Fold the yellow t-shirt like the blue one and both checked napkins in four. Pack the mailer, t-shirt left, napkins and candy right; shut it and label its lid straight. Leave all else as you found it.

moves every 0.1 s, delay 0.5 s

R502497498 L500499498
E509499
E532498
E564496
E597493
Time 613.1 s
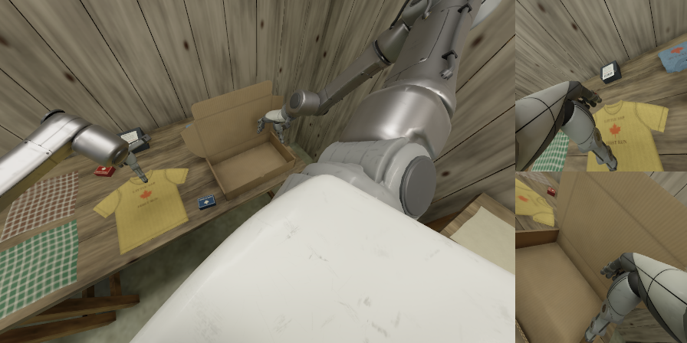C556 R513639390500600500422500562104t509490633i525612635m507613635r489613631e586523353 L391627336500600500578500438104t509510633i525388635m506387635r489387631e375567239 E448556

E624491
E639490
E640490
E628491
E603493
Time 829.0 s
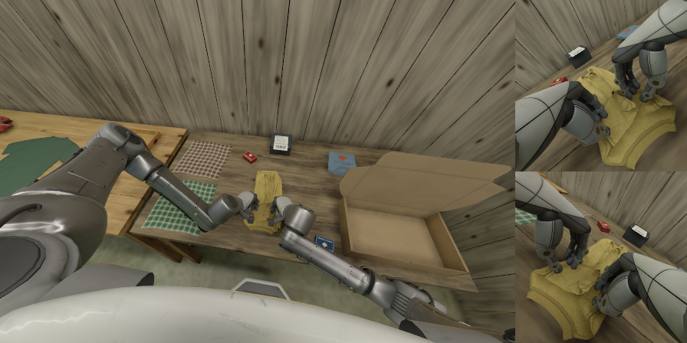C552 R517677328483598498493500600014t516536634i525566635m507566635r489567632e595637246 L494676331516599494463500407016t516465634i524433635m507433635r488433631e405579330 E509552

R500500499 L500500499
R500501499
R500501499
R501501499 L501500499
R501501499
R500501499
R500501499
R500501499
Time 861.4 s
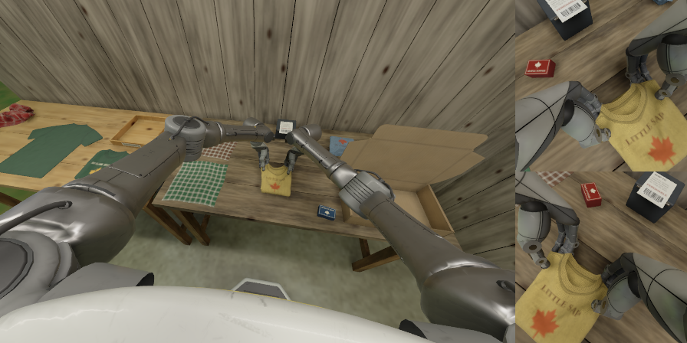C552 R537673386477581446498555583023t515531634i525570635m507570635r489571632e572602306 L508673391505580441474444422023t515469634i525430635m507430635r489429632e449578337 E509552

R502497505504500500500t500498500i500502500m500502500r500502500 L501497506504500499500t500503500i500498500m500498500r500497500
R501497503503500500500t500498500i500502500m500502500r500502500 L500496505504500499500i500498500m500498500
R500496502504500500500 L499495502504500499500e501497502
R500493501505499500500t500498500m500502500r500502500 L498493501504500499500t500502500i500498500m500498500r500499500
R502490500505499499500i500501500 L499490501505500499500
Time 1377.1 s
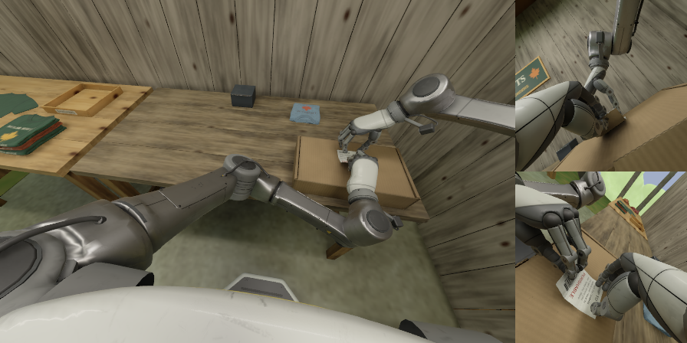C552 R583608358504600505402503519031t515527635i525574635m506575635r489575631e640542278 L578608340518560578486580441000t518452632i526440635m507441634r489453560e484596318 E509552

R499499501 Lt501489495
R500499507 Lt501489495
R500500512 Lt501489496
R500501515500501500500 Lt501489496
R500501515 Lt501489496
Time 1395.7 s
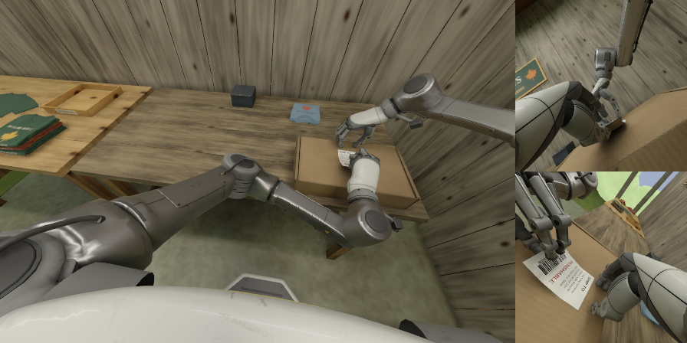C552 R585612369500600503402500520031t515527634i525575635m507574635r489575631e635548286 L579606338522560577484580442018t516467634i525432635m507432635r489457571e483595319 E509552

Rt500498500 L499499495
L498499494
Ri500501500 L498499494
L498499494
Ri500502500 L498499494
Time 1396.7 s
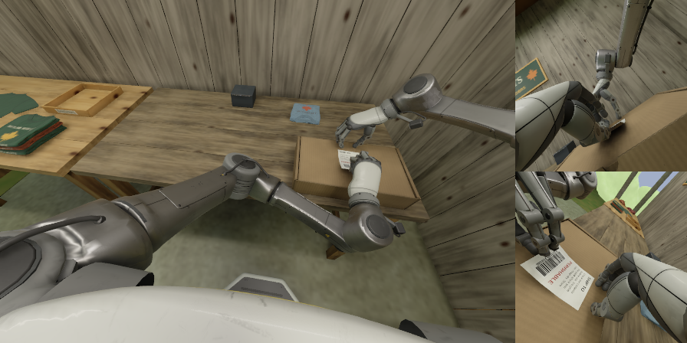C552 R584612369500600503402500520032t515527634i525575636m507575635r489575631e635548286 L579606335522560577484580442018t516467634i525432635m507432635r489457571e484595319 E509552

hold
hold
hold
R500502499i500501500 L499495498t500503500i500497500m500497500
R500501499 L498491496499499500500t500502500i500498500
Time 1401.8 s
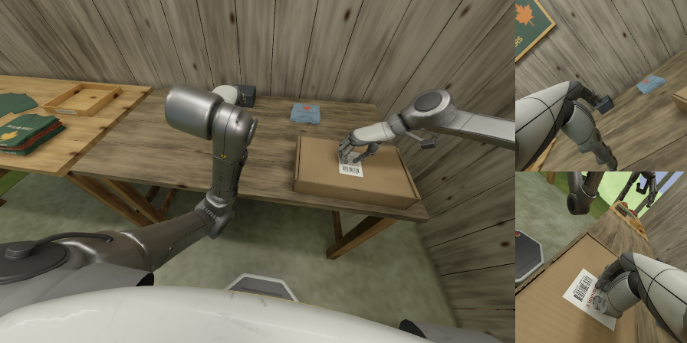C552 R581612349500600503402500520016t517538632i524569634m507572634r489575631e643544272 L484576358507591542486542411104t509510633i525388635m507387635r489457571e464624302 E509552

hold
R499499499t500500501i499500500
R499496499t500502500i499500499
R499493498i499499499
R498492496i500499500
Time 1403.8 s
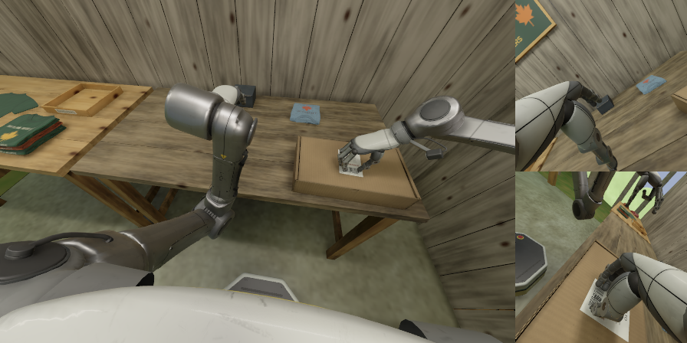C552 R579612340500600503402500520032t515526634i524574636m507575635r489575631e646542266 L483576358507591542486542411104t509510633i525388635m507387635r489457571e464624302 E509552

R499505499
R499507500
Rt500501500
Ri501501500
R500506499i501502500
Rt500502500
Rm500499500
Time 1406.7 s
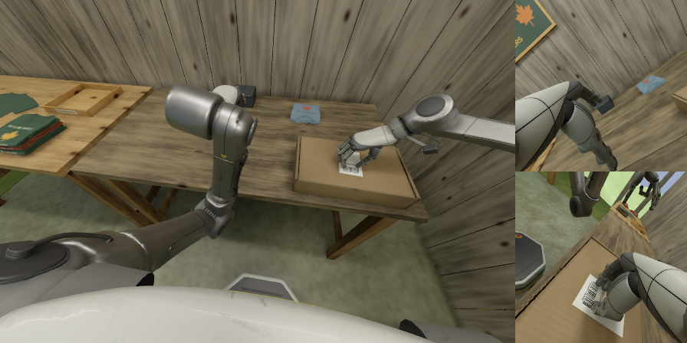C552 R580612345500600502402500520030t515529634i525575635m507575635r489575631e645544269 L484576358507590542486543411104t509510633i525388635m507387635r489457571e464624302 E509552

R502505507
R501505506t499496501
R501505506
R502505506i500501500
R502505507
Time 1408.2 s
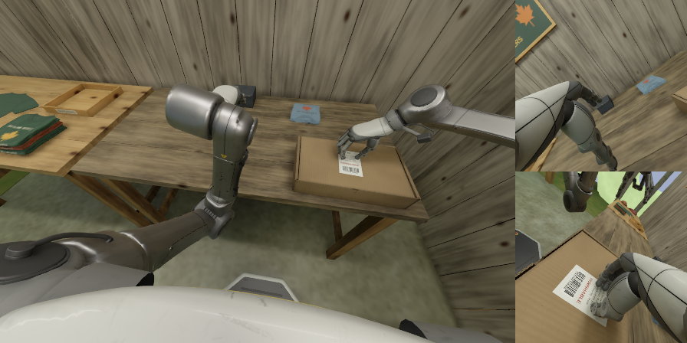C552 R582612355500600502402500521032t515527634i525575635m507575635r489575631e642546276 L484576358507590542486543411104t509510633i525388635m507387635r489457571e464624302 E509552

Ri500501500
hold
hold
R499499500i499502500r500501500
R499498500t500498500i499503500m500501500
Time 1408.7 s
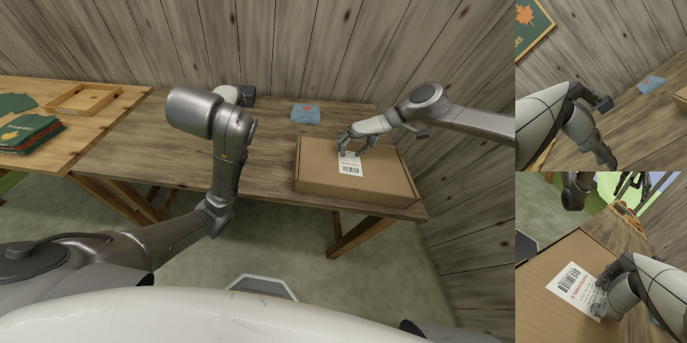C552 R583612358500600502402500521033t514526634i525575636m507575635r489575631e641546278 L484576358507590542486543411104t509510633i525388635m507387635r489457571e464624302 E509552

R499495500r500501500
R499491498i500501500m500502500r500502500
R498489498
R498488499t500499500i500501500m500502500r500502500
R499487500
R499486499t500499500m500502500r500502500
R499485499t499497500i500503500m500504500r500504500
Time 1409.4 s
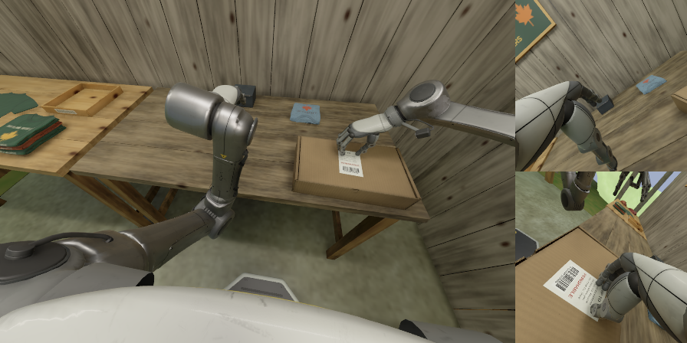C552 R583611358500600502402500520036t514524634i524577635m507576635r489576632e640546278 L484576358507591542486542410104t509510633i525388635m507387635r489457571e464624301 E509552

R500485499500501501500t500499500i500501500m500501500r500501500
R501484498500503501500t499496500i500504500m500504500r500503500
R502483497500503501500t500499500i500501500m500501500r500501500
R503482497501503502500t499496500i500504500m500504500r500504500
R504483496500503502500t500499500i500501500m500501500r500501500
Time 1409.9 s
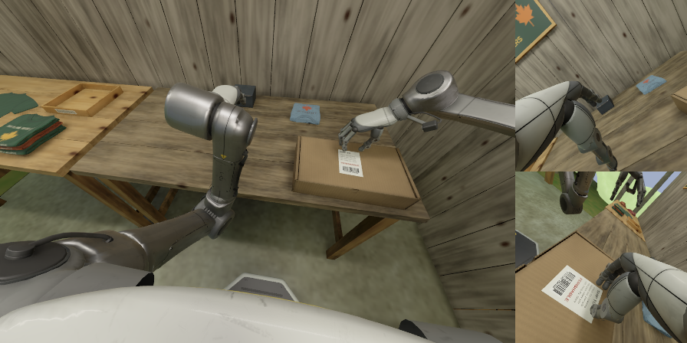C552 R583605358500600503402500520039t514523634i524578635m507578635r489579632e640543277 L484576358507591542486542411104t509510633i525388635m507387635r489457571e464624302 E509552

R505482495500503502500t499496500i500504500m500504500r500504500
R507481494500503502500t500499500i500501500m500501500r500501500
R508481493500503502500t499496500i500504500m500503500r500504500
R509482492500503502500t500499500i500501500m500501500r500501500
R510482492501503502500t499496500i500504500m500504500r500504500
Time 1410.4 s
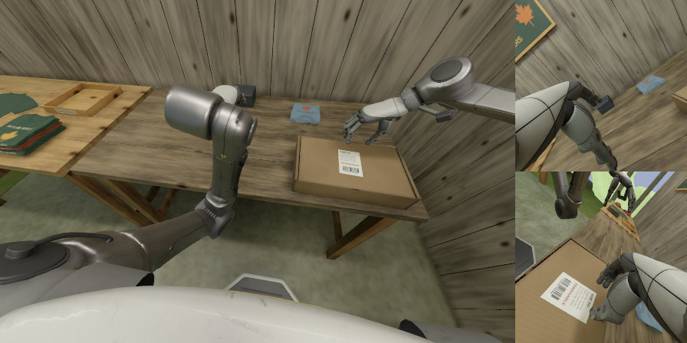C552 R584596357498600503403497524047t513519634i524582636m507583635r489583632e642539274 L484576358507591542486542411104t509510633i525388635m507387635r489457571e464624302 E509552

R510481492501503502500t500499500i500501500m500501500r500501500
R510481491500503502500t499496500i500504500m500504500r500504500
R511482491500502502500t500498500i500501500m500501500r500501500
R511484491500502502500t499495500i500504500m500504500r500504500
R511484491500503502500t500498500i500501500m500501500r500501500
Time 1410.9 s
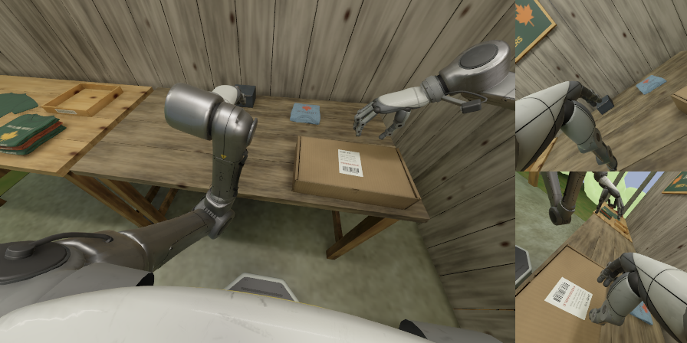C552 R588587354494600504405494530055t513515634i525586636m507587635r489587632e644536268 L483576358507591542486542411104t509510633i525388635m507387635r489457571e464624302 E509552

R511484491t499496500i500504500m500504500r500504500
R511485492500502501500t500498500i500502500m500502500r500502500
R510486492500502501500t499495500i500505500m500505500r500505500
R509488492500502501500t500498500i500502500m500502500r500502500
R508489493500502501500t499496500i500505500m500505500r500505500
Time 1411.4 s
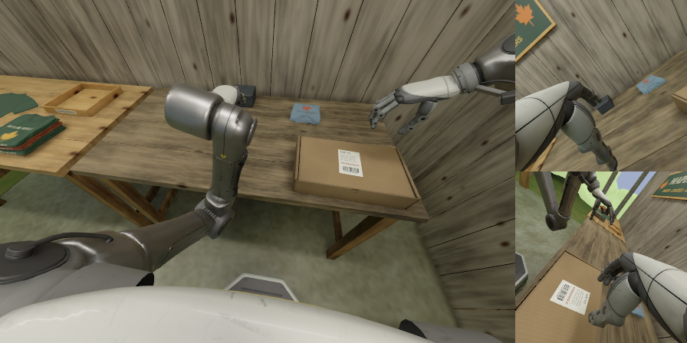C552 R594577350491599505407489535063t512511634i525590636m507590635r489591632e647532260 L483576358507591542486542411104t509510633i525388635m507387635r489457571e464624302 E509552

R507490494t499493500i500507500m500507500r500507500
R503493496t499491499i500510500m500510500r500510500
R500497498500500500500t498490499i500509500m499510500r500510500
Rt498490499m499510500r500510499
Ri500506499
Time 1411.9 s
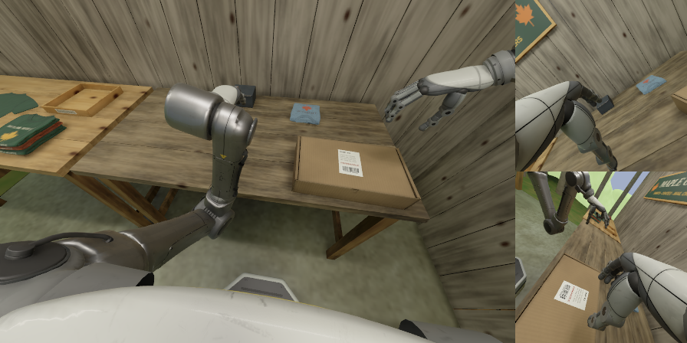C552 R601570346488599506409487539073t511506634i525595636m507596635r489596632e648529254 L483576358507591542486542411104t509510633i525388635m507387635r489457571e464624302 E509552

Rr500503500
hold
hold
hold
hold
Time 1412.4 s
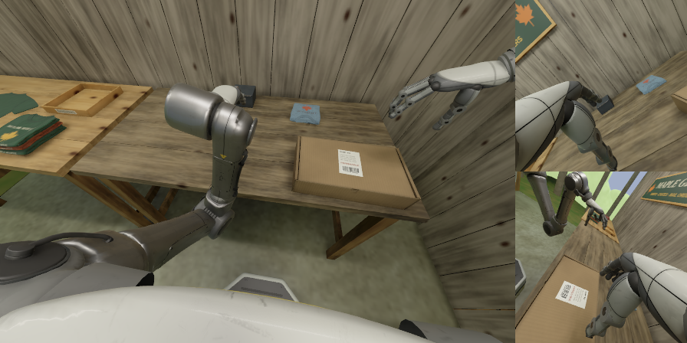C552 R603568345488599506409486540100t509493634i525608636m506609636r488610632e649528252 L483576358507591542486542411104t509510633i525388635m507387635r489457571e464624302 E509552

hold
hold
hold
hold
hold
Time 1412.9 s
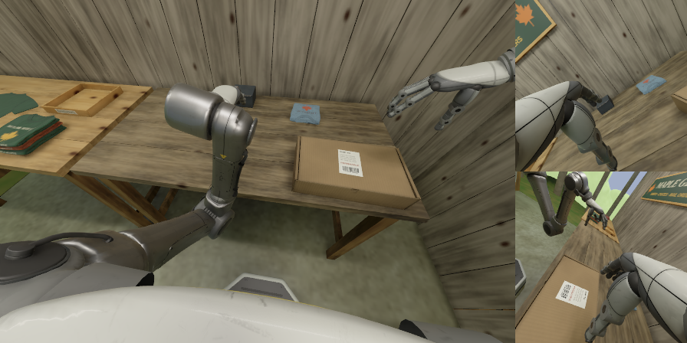C552 R603568345488599506409486540104t509490633i525613635m506613635r488613632e649528252 L483576358507591542486542411104t509510633i525388635m507387635r489457571e464624302 E509552

hold
hold
hold
hold
hold
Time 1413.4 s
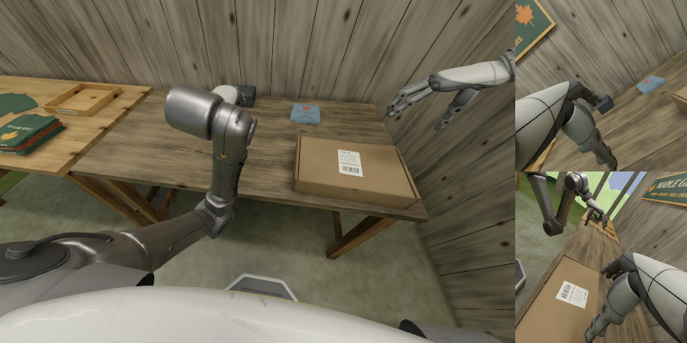C552 R603568345488599506409486540104t509490633i525613635m506613635r488613632e649528252 L483576358507591542486542411104t509510633i525388635m507387635r489457571e464624302 E509552

done
